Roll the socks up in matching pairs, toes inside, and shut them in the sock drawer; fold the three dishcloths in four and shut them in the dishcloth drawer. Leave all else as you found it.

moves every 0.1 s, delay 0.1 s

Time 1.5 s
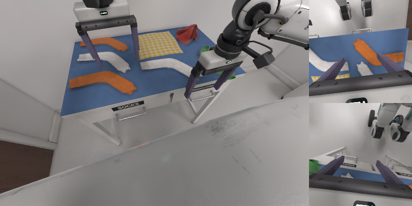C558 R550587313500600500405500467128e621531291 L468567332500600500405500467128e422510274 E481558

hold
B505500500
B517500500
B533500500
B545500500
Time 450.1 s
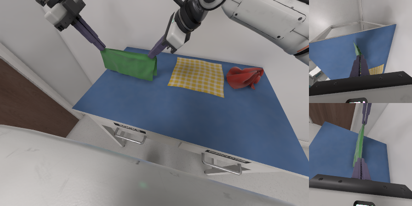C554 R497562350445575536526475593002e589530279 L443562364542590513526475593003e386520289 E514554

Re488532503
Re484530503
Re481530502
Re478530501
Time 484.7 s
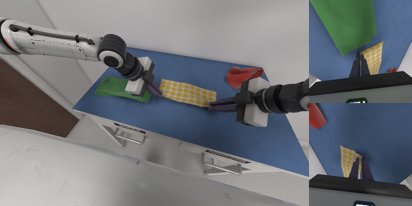C554 R561594307472585545469537412012e634543225 L508594323548586519531463588005e402523302 E514554

hold
hold
R500500500500500500506 L500499500500500500506
R500499500
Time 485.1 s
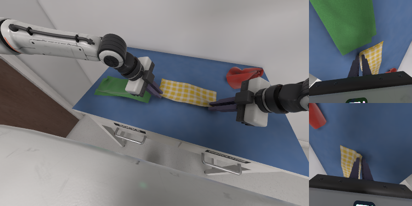C554 R561594307472585545470537412010e634543225 L508594323548586519531463587010e402523302 E514554

R501497499500500500503 L499497499500500500503
R502494496 L496494498
R504491494500500500503 L493491498500500500503
R506488494 L492488498
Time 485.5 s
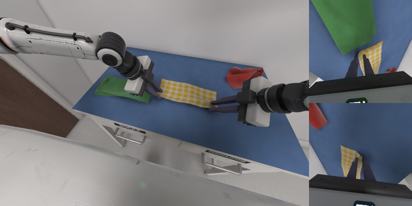C554 R562592306472585545469537412019e635542224 L507592323548585519531463587019e401522301 E514554

R507486496499500500503 L493486498499500500503
R507484498 L495484500498500501500
R508482502497500501503 L495482503497499501500
R510480504495501501500 L496480504496500501500e500489497
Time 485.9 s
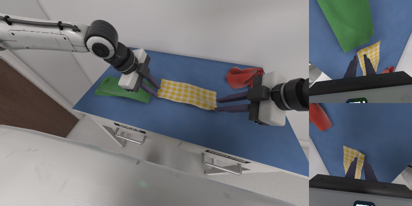C554 R564586305472585545470537412025e635540221 L504586322548586518531464588025e398520299 E514554

R509479505494500501503 L497480504495500502506
R508480505494500501500 L498480503494500502500
R507483504495500501503 L498482504494500501503
R505486504496500501500 L498486503495500501500
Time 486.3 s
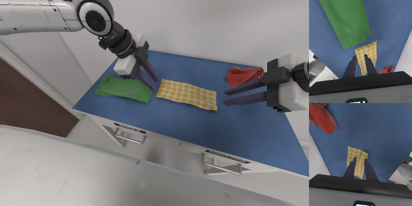C554 R568578306471588539469529410031e635537226 L503578324546588513531470590031e399516298 E514554

R504491503497500501500 L499491501
hold
L500499501500500500500
R500500500
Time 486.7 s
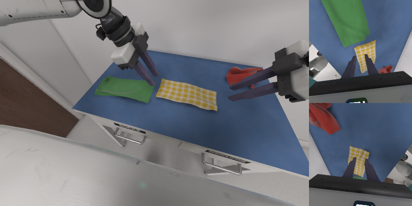C554 R570573308469589534469524408034e634536228 L502572325545589508532476592034e399515299 E514554

hold
B499500502
B497500508
B493500517
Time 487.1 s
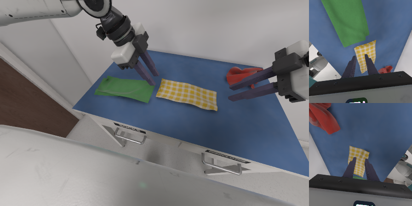C554 R570573308470589534468524408034e634536228 L502572325545589508532476592034e399515299 E514554

B489500526
L499500499 B486500535
R499500500 B483499543
L499500500 B480499550
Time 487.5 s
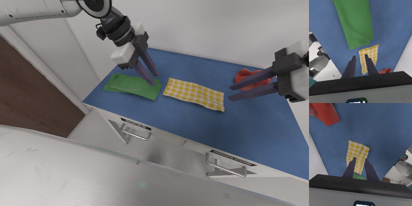C554 R570573308470589534468524408034e634536228 L502573325545589508532476592034e399515299 E514554

B478499556
L499500500 B475498562
B473498568
R500499500 B471498572
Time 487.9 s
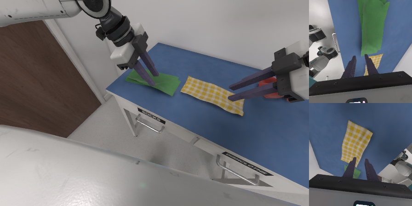C554 R570573308470589533468524408034e634536228 L501573325545589508532476592034e399515298 E514554

B470498575
R499500500 B470498577
B469498579
B469498579
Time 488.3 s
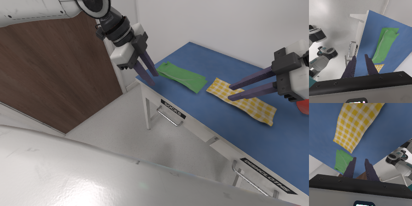C554 R570572308470589534468524408034e633536231 L501573325545589508532476592034e396515294 E514554

B469498578
L500500500 B469497576
B470498574
B472498570
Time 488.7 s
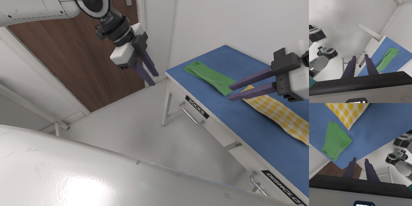C554 R570573308470589533469524408034e634536229 L501573325545589508532476592034e399515298 E514554

B475498565
R501500500 B477499560
B479499554
L500500500 B481499546
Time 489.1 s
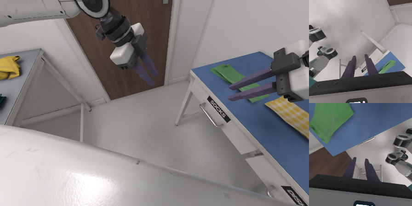C554 R570573308470589534468524408034e633536231 L501573325545589508532476592034e397515295 E514554

L501500500 B484499538
R501500500 B488500530
R501500500 B492500522
B495500514
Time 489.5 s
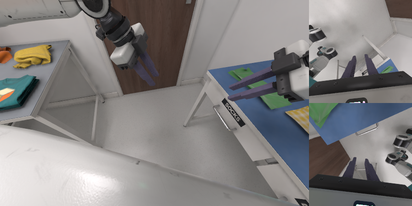C554 R570572308470589534468524408034e634536229 L502573325545589508532476592034e399515298 E514554

R501500499 L502500500 B498500505
B498500495
B495500486
R500500500 B492500478
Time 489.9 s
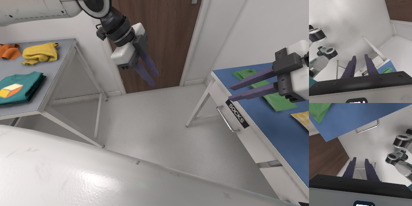C554 R570572307470589534468524408034e634536228 L502573325545589508532476592034e400515298 E514554

B489501470
R501500500 B485501462
R501500499 B482501454
B480501447
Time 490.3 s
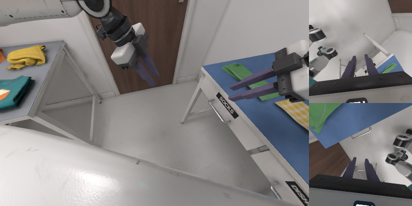C554 R570572308470589534468524408034e634536228 L502573325545589508532476592034e400515298 E514554

L501500500 B478501441
B476501436
B474501431
R500500499 B473502427
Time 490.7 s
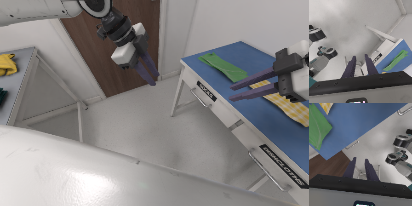C554 R570573307470589534468524408034e634536228 L502573325545589508532476592034e400515299 E514554

B472502424
L500500500 B471502422
R500500500500501500500 B471502421
B471502421
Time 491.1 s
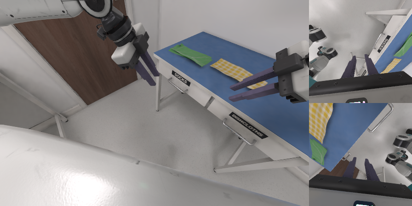C554 R571573307470589534468524408034e634536222 L502573325545589508532476592034e402515300 E514554

B471502422
B471502424
B472502426
B474502430
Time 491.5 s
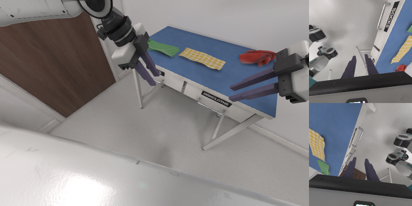C554 R571573307470589534467524409034e634536227 L502573325545589508532476592034e400515299 E514554

B476502435
B478502440
B480501446
B483500453
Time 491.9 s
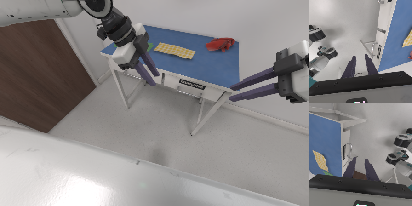C554 R571573307470589534467524409034e634536227 L502573325545589508532476592034e400515299 E514554

B485500460
R499500501 L499500500 B488501467
B491501476
L499500501 B494500485
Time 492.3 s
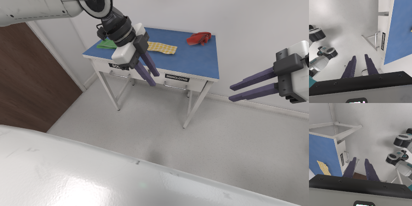C554 R570572307470589534468524409034e634536228 L502573325545589508532476592034e400515299 E514554

R500500501500499500500 L499500501 B498499493
B504500499
B512500500
R499501501 B522500500
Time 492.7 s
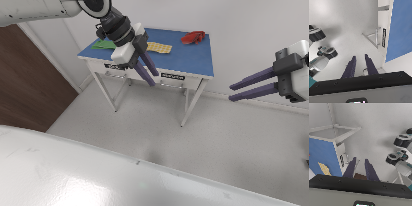C554 R570572308469589534468524408034e634536228 L502572325545589508532476592034e399515299 E514554

B532500500
B541500499
B548500499
B555500499
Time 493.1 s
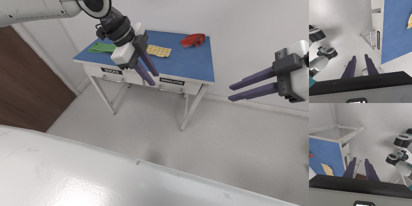C554 R570572308470589534468524408034e634536228 L502572325545589508532476592034e400515299 E514554

B560500499
B563500499
B565500500
B565500500
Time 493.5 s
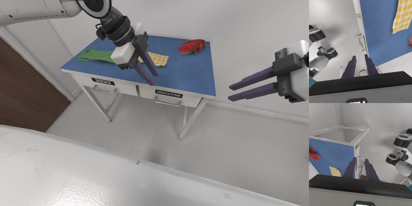C554 R570573308470589534468524408034e634536228 L502572325545589508532476592034e399515299 E514554

B564500499
B562500499
B558500499
B552500499
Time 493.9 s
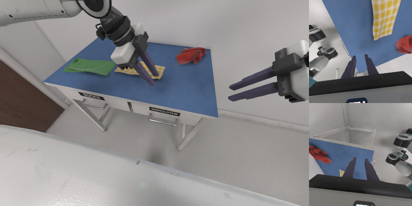C554 R570573308469589534468524408034e634536228 L502572325545589508532476592034e399515299 E514554

B545500500
B538500500
B529500500
B520500500
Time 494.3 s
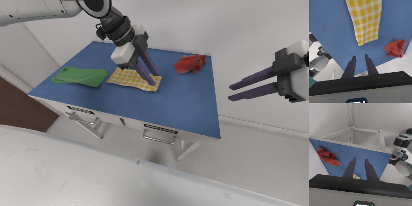C554 R570573308469589534468524408034e634536228 L502573325545589508532476592034e399515298 E514554

B510500500
hold
hold
hold
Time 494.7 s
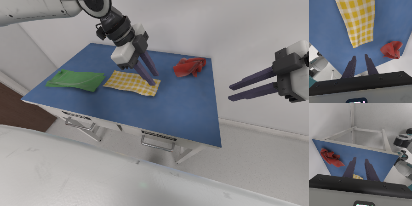C554 R570573308469589534468524408034e634536228 L502573325545589508532476592034e399515298 E514554

hold
hold
E490499
E467496
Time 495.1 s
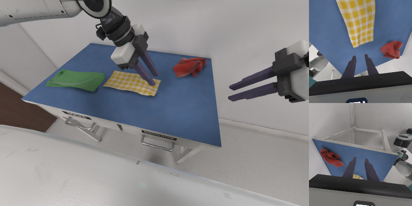C554 R570572308469589534469524408034e634536228 L502572325545589508531476592034e399515298 E514554

E440492
E424490
E430491
E454494
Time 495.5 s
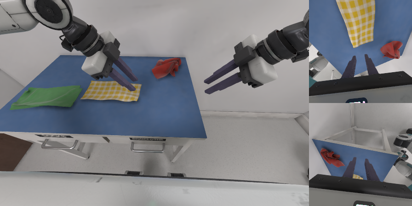C552 R548573322462589525492524403034e630537261 L477573321542589519508476597034e385516270 E500552

hold
hold
hold
hold
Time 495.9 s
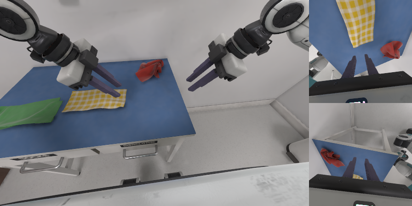C551 R537574326459589521503524403034e625537275 L467574318539589523497476597034e381516256 E493552

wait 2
R497500504500503502500 L504502509498498498500
R493501508500506503497 L508503519497495496500
R491502512500509504500 L511505525496494495500
R490502513500510505500 L513505529495493494500
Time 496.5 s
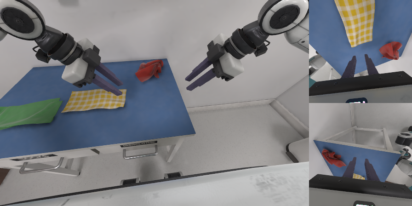C551 R535574328458588522499524403034e624537276 L468574322541588523492479597034e382517259 E493552

R489502514500511506500 L514505532495492493500
R488502516500512507500 L515506533495492492500e517505519
R487502517500513507500 L515507533495492492500e518507519
R486502518500514507500 L515507533495491492500
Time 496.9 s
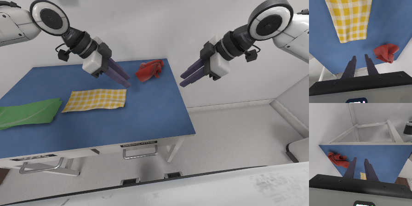C551 R530575334455584530480523405031e623539278 L474577336548586520480489597034e390520268 E493552

R485502518500514508500 L514508530495491493500
R485502518501514508497 L513508527496492493500
R485502519501514508500 L513511525499491494500
R485502519500515508500 L512514523502490495500
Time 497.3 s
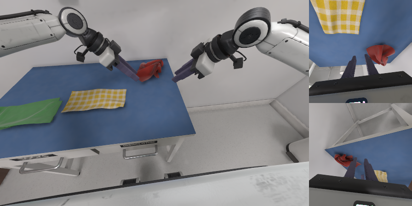C551 R523576342453579539457519412028e619541282 L481580349555581519467500594034e398525276 E493552

R486502518500515507500 L512516522504490495500
R486502518500514507500 L510518520503490495500e505508504
R486502518500513507500 L509517516502492496500
R487502517500513507497 L508515511502495498500
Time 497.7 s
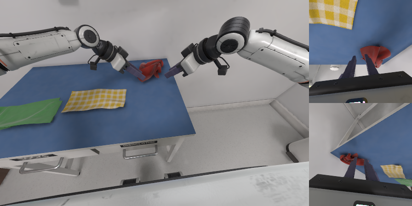C551 R517577351454574550437512424028e614544286 L486587359557576530453500588034e402530279 E493552

R488502516501513507500 L504513506501497499500
R489502514501511506500 L502510503
R490501512500510505500e489503508 L502508502
R491501511500509504500e489501508 L502506502
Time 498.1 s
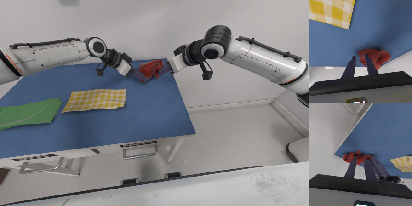C551 R511578358457569558423505437025e608547291 L488593362557575534448500586034e404533281 E493552

R493501510500507504500 L501506501
R495501507500505503500 L501504500
R497500504 L501502500
hold
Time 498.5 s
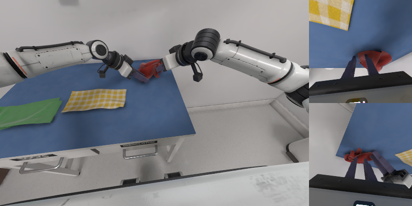C551 R508578362460567562416500446025e604548294 L489595363557574534448500586034e404534281 E493552

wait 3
L500502500500500500496
hold
L500502500500500500496
R500500500500501500500
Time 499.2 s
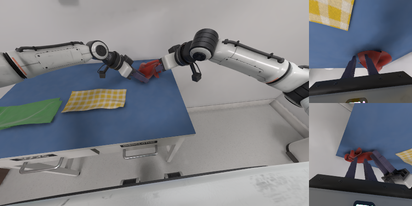C551 R508578362460567563416500446025e603548294 L489595363557574535448500585034e404534281 E493552

hold
L501502499
L501502499499501500496
hold
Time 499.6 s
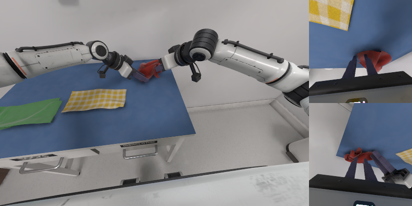C551 R508578362461567563415500447025e603548294 L489595363557574535448499585030e404534281 E493552

L501502499499500500496
hold
L501502499500500500496
hold
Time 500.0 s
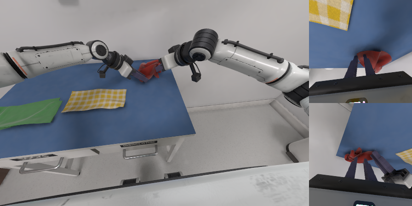C551 R508578362461567563415500447025e603548294 L489595363557574535448500585023e404534281 E493552

L500502499499501500497
hold
hold
hold
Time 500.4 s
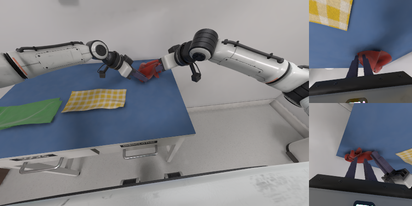C551 R508578362461567563415500447025e603548294 L489595363557574535449500586016e404535281 E493552

L501502499500500500496
hold
L500502499499500500497
hold
